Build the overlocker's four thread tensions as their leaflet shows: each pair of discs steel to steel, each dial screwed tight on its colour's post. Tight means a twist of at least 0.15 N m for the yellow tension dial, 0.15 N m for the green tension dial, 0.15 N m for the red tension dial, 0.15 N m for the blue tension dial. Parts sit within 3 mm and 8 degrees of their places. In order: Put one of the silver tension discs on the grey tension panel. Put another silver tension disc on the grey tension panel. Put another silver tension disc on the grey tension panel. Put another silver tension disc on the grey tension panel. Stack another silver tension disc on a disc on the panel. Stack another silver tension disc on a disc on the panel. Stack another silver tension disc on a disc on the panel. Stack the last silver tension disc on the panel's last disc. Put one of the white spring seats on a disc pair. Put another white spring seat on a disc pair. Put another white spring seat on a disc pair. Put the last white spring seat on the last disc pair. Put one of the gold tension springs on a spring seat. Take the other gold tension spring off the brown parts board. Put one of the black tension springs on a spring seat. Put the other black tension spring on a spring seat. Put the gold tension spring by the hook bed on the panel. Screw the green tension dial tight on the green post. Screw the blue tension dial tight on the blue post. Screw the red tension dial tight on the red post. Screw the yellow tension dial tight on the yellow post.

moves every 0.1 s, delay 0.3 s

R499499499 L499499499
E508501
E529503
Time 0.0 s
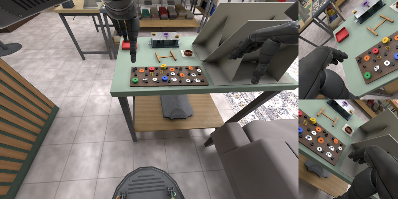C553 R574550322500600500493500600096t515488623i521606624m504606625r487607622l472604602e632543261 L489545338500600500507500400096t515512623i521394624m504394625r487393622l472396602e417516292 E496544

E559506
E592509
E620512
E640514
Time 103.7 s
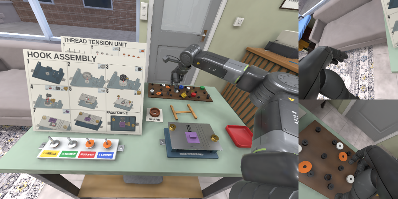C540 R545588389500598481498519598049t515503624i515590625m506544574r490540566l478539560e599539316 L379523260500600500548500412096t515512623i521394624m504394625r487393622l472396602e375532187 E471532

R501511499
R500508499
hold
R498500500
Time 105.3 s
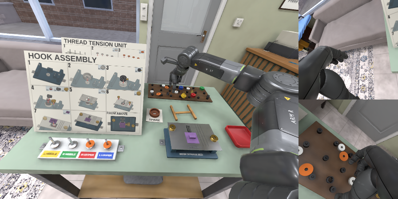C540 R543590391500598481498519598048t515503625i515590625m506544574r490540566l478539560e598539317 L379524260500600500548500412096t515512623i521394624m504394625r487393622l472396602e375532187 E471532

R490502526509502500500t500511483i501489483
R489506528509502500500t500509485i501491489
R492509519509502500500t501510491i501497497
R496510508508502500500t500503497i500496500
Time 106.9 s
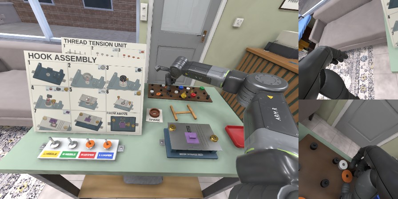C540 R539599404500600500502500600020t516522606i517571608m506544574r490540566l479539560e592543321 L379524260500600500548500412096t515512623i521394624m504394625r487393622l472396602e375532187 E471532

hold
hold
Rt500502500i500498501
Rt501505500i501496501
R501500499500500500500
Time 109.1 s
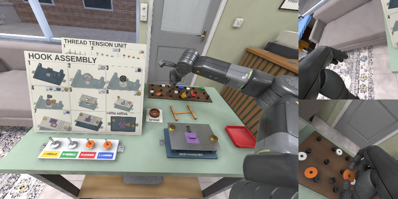C540 R540582381500600501502499600012t517528606i517566608m506544568r490541561l479540555e606541311 L379524260500600500548500412096t515512623i521394624m504394625r487393622l472396602e375532187 E471532

R486474438l500500499
R480477439499499500500e495485501
R475479440i500496498m500501499e486476506
R469482443e476469512
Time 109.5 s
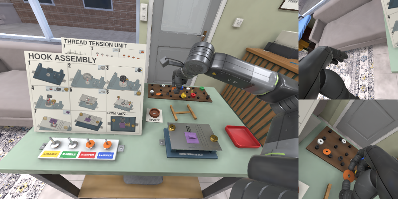C540 R536571355499600501502499600012t517528607i518565608m506544568r490542560l479540554e610540307 L379524260500600500548500412096t515512623i521394624m504394625r487393622l472396602e375532188 E471532

R463485445e466462516
R457489448e453456517
R452492453
R447497459499499500500
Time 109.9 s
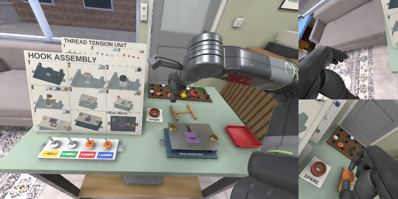C540 R523563330499600502501498600012t517528607i517565608m506544567r490542560l479540554e602527311 L379523260500600500548500412096t515512623i521394624m504394625r487393622l472396602e375532188 E471532

R442501463
R440506468e422471505
R438510473e423477499
R438513479499499500500
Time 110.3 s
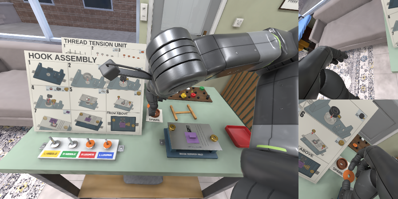C540 R502562313500600502500498600012t517528607i517565608m506545567r490542560l479540554e574510317 L379524260500600500548500412096t515512623i521394624m504394625r487393622l472396602e375532188 E471532

R438516482
R439520487
R440522491
R444524494
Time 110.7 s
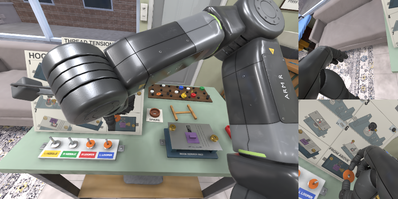C540 R475567303501600501500499600012t517528607i517565608m506545567r490542560l479540554e542504316 L379524260500600500548500412096t515512623i521394624m504394625r487393622l472396602e376532188 E471532

R450524496e453515488
R461522498500499502500
R471518500e474519496
R483515501500499501500e483521502
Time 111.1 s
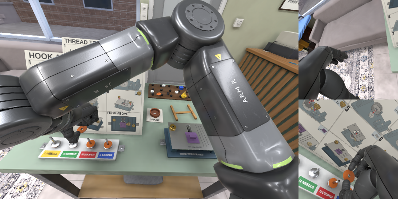C540 R453576300501600501500499600012t517528607i517565608m506545567r490542560l479540554e523509313 L379524260500600500548500412096t515512623i521394624m504394625r487393622l472396602e376532188 E471532

R493510501e491517504
R498504500e496508502
Rm500499501l500500501e498504501
hold
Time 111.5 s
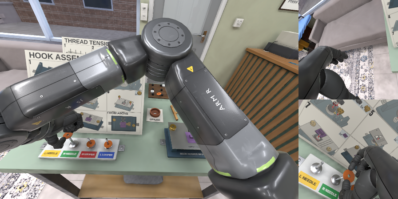C540 R442584300500600500498500600012t517528607i517565608m506545566r490542560l479540554e510517311 L379524260500600500548500412096t515512623i521394624m504394625r487393622l472396602e376532188 E471532

R502500499
R502500500
R503501501499500503500
R503501500498500504500
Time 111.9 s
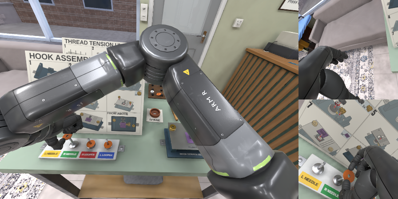C540 R442585300500600501498499600012t517528607i517565608m506544567r490542560l478540554e510519312 L379524260500600500548500412096t515512623i521394624m504394625r487393622l472396602e376532188 E471532

R503502500498500503500
R502504500
R501505500
R501505499
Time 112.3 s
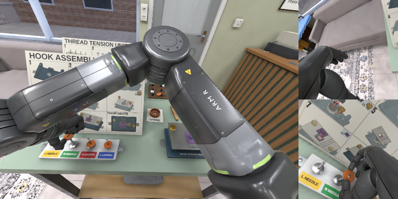C540 R442586300496600498498501600011t517528607i517565608m506544567r490542560l478540555e512519314 L379524260500600500548500412096t515512623i521394624m504394625r487393622l472396602e376532188 E471532

R501510500
R502515500
R501517499
R502518500e495517504
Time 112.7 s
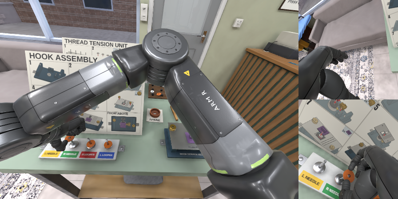C540 R442589301496600499498501600011t517528607i518565608m506544567r490542560l478540555e511521314 L379524260500600500548500412096t515512623i521394624m504394625r487393622l472396602e376532188 E471532

R501513502i500499500m500500501r500499501e496518505
R501506501i500499500e498513504
Rt500501500e498506501
hold
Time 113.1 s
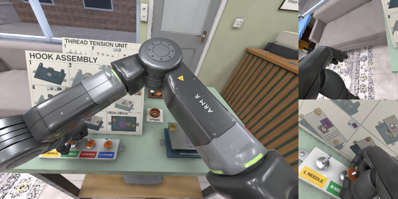C540 R442596301496600498498502600007t517530606i518562606m506544567r490542560l478540555e510525315 L379524260500600500548500412096t515512623i521394624m504394625r487393622l472396602e376532188 E471532

Ri500499500
R501499499t500501500
Ri500499500
Rt500498500i500502500m500500501r500500501l501500501
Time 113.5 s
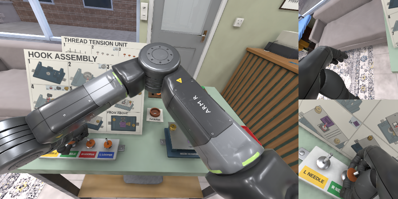C540 R442596300496600498499501600006t517531606i518561607m506543568r490541561l478540555e510528316 L379523260500600500548500412096t515512623i521394624m504394625r487393622l472396602e376532188 E471532

Rt500494501i499507501m500499503r500500502l500500502
Rt500491501i499510501m500500505l500500503
Ri499509501m500500505r500500502
Ri499505500r500500502
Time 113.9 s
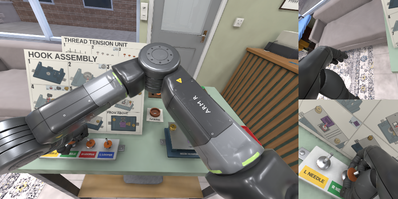C540 R442596300496600498498502600008t517530606i518563607m506543569r490541561l479540556e510528316 L379523260500600500548500412096t515512623i521394624m504394625r487393622l472396602e376532188 E471532

Rm500501502l500500501
Rr499500502
hold
Rt499500500l500499501
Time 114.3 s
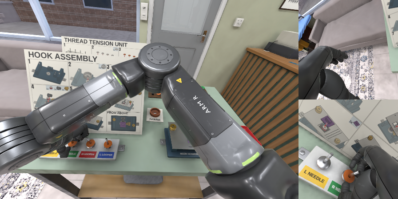C540 R442596300496600498498502600020t517523607i517572608m506544575r490541565l478540558e510528316 L379523260500600500548500412096t515512623i521394624m504394625r487393622l472396602e376532188 E471532

Rr500499501
hold
Rl501500501
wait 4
R502499500
hold
hold
hold
R502498500
hold
R501497500
R501496500
R501492499
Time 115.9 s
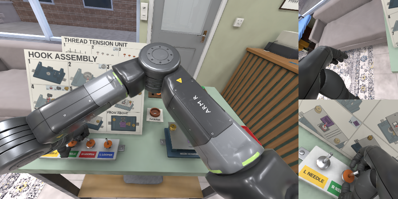C540 R443596300496600498499502600020t516523607i517572608m506544575r490540566l479539560e510528316 L379523260500600500548500412096t515512623i521394624m504394625r487393622l472396602e376532188 E471532

R502486499
R507476500
R514468500
R528463502
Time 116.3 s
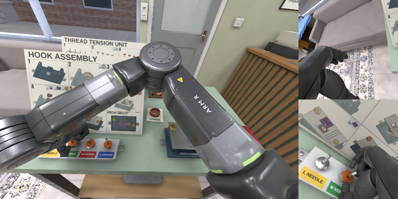C540 R443594300496600498499502600020t516523607i517572608m506544575r490540566l479539560e510527316 L379523260500600500548500412096t515512623i521394624m504394625r487393622l472396602e376532188 E471532

R542462504
R552462508e552467505
R557463511e560467502
R559466513e566471498
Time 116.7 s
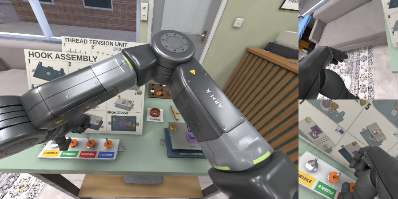C540 R451580301496600499499501600020t516523607i517572608m506544575r490540566l479539560e522518318 L379523260500600500548500412096t515512623i521394624m504394625r487393622l472396602e376532188 E471532

R560469516e569480496
R560471519e571493497
R560474522500500499500e571506497
R560477524500499498500e570514494
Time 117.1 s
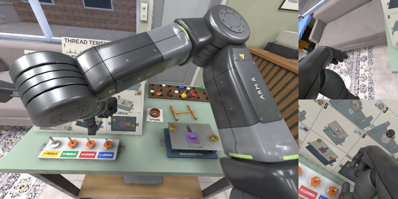C540 R474566306495600499498501600020t516523607i517572608m506544575r490540566l479539560e550506318 L379524260500600500548500412096t515512623i521394624m504394625r487393622l472396602e376532188 E471532

R559479526499498497500e567521491
R559481529499497496500e563526488
R559484532499497496500e559531486
R558487535499497496500e550533485
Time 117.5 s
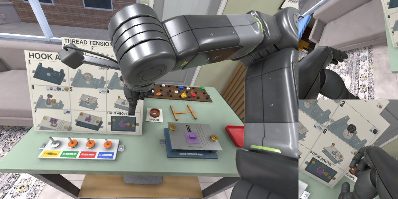C540 R496556314496600499498501600020t516523607i517572608m506544575r490540566l479539560e574509317 L379524260500600500548500412096t515512623i521394624m504394625r487393622l472396602e375532188 E471532

R556490537499497495500e542533485
R554495540499497495500e534530484
R551499544499497496500
R547504548499496496500
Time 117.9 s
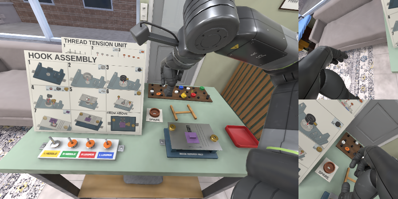C540 R524549330501600496493504600020t516523607i517572608m506544575r490540566l479539560e603525309 L379524260500600500548500412096t515512623i521394624m504394625r487393622l472396602e375532188 E471532

R541511550499496495500
R530520553500497495500
R518528555500497496500
R501536552499497496500
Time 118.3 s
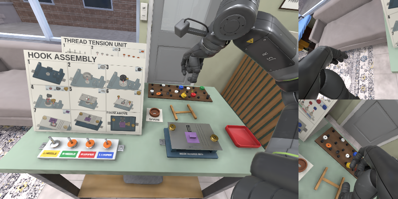C540 R546549349507600494488507599020t516523607i517572608m506544575r490540566l479539560e612536304 L379523260500600500548500412096t515512623i521394624m504394625r487393622l472396602e375532188 E471532

R484542547499496496500
R468545538500496496500
R458545529500497496500
R453543520500497496500e464496526
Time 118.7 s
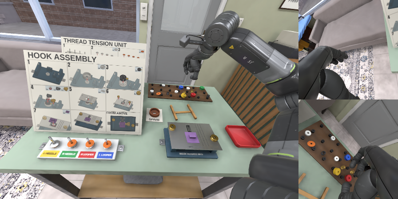C540 R552560369513599492484510598020t516523607i517572608m506544575r490540566l479539560e610538306 L379523260500600500548500412096t515512623i521394624m504394625r487393622l472396602e375532188 E471532

R453538513500496497500e463496524
R457532507499496497500
R465526502499496497500
R477520500499497497500
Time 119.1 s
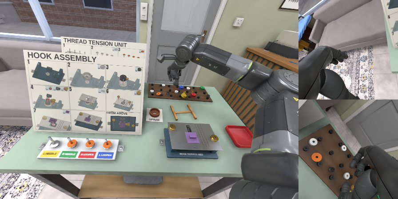C540 R536582383521597490480514597020t516523607i517572608m506544575r490540566l479539560e594537319 L379523260500600500548500412096t515512623i521394624m504394625r487393622l472396602e375532187 E471532

R488515500499498498500
R496507499
R499502499500499500500
hold
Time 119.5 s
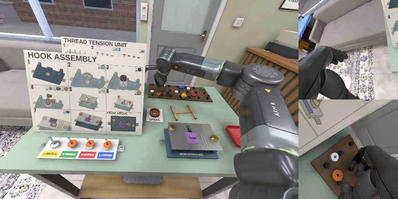C540 R524592385526596489476518595020t516523607i517572608m506544575r490540566l479539560e584538324 L379523260500600500548500412096t515512623i521394624m504394625r487393622l472396602e375532187 E471532

R500499499
hold
hold
hold
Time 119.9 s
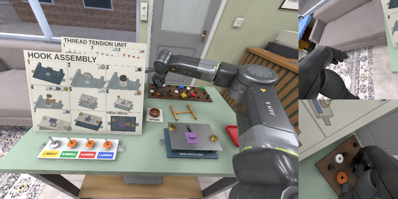C540 R523594385526596489475518595020t516523607i517572608m506544575r490540566l479539560e584538325 L379523260500600500548500412096t515512623i521394624m504394625r487393622l472396602e375532187 E471532

R500498499
hold
R500499499
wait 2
R502505498
R504512497
R504513497
R503510498
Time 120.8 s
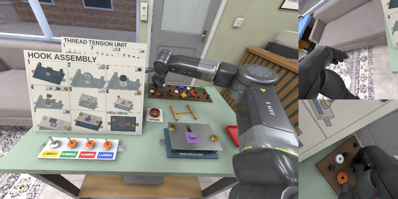C540 R523594384526596489475518595020t516523607i517572608m506544575r490540566l479539560e584538325 L379523260500600500548500412096t515512623i521394624m504394625r487393622l472396602e375532187 E471532

R503507498
R503504498
R502502499
hold
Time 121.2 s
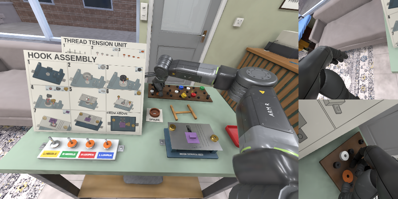C540 R524599384526596489475518595020t516523607i517572607m506544575r490540566l479539560e585540324 L379523260500600500548500412096t515512623i521394624m504394625r487393622l472396602e375532187 E471532

R502502499499500499500
Ri500500501
Rt501503500i500498501
Rt501505500i500496501
hold
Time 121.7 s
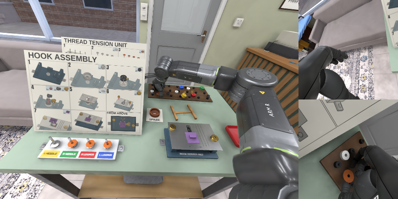C540 R524599384526596489474518595020t516523607i517571607m506544575r490540566l479539560e586541325 L379523260500600500548500412096t515512623i521394624m504394625r487393622l472396602e375532187 E471532

Ri500496501
Ri500495501
Rt500501500
Rt500502500i501495500
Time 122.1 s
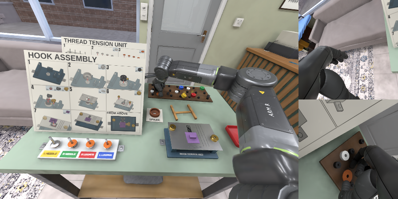C540 R524599384527596489475518595015t517527607i517570607m506544575r490540566l479539560e585541325 L379523260500600500548500412096t515512623i521394624m504394625r487393622l472396602e375532187 E471532

Rt500502500i501495500
Rt500503500i501495500
Ri500495500
Rt500503500i500495500
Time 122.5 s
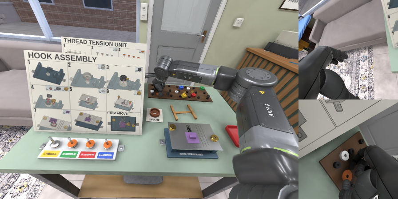C540 R524599384527596489475518595012t517528607i517567608m506544575r490540566l479539560e585541325 L379523260500600500548500412096t515512623i521394624m504394625r487393622l472396602e375532187 E471532

Ri500501500
Rt500502500i500501500
R501501498t500502500i500502500
Rt500502500
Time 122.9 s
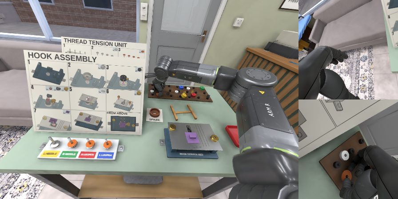C540 R524599384527596489475518595006t517532607i518562608m506544575r490540566l479539560e585541324 L379523260500600500548500412096t515512623i521394624m504394625r487393622l472396602e375532187 E471532

Rt500503500
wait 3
Rt501499500
Rt501499499i500498500m500500499l500500499
Ri500497499m500500497r500500497l500500497
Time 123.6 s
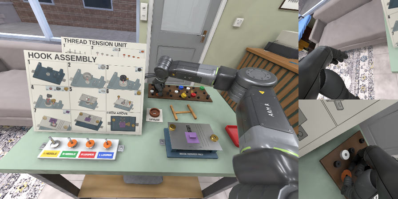C540 R524599384527596489475518595003t517536606i518564607m506544575r490540566l479539560e585541325 L379523260500600500548500412096t515512623i521394624m504394625r487393622l472396602e375532188 E471532

R501500499t500500499
R501496498m500500497r500500497
R502491498t500501500m500500497r500500497l501500498
R508482498501500501500t500501500i500499500m500500497l501501498
R517477497501500502500m500500497r500501498l501501498
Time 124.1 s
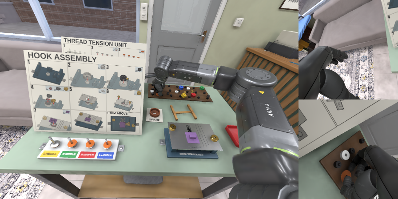C540 R524599383527596488475519595002t518535605i518561606m506544572r490540563l479539557e585540324 L379523260500600500548500412096t515512623i521394624m504394625r487393622l472396602e375532187 E471532

R530473494501500502500t500502501i500497502m500499505r500501505l500499504
R541470490501500502500t500502501
R548466483501500502500t500502501i501496501m500500505l500499504
R549463476500500502500t500502500i501495500r500500501
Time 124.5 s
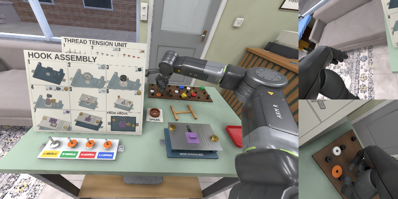C540 R531591382525596490474517595001t518536605i518560607m506544569r490540562l479540556e593539321 L379523260500600500548500412096t515512623i521394624m504394625r487393622l472396602e375532187 E471532

R541462470500500502500i501495500
R522475479i500495500
R505491492t500503500i500496499
hold
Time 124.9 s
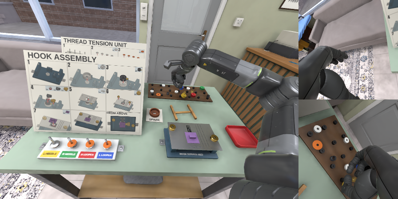C540 R550576373521597491474514595000t518539606i519555608m506544574r490540566l479539560e609541308 L379523260500600500548500412096t515512623i521394624m504394625r487393622l472396602e375532187 E471532

Rt499504500
R500500500t500501499i501497499
Rm500500497r500500498l500500498
R497499500500499501500m500500498
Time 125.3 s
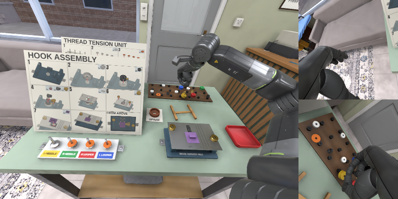C540 R552573371522597491474515595000t518541607i519553608m507544574r490540566l479539560e610541307 L379523260500600500548500412096t515512623i521394624m504394625r487393622l472396602e375532187 E471532

R488502503501497504500t500495500i499505499
R478506507502496506500t499488501i498515500m500500501r500500501l500500501
R469511511502496506500t499484501i498519500m500500502r500500502
R462516514502495506500i498515500
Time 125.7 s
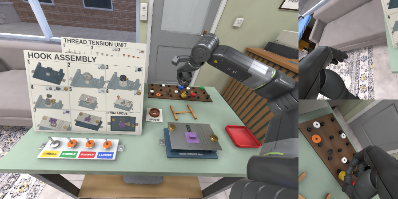C540 R551574372521597491473514595000t518540606i520551608m507544572r490540564l478539558e610541308 L379523260500600500548500412096t515512623i521394624m504394625r487393622l472396602e375532188 E471532

R458521516502495507500t500492501
R460525515503495507500t500497499
R468527511503496507500
R480526507503496507500
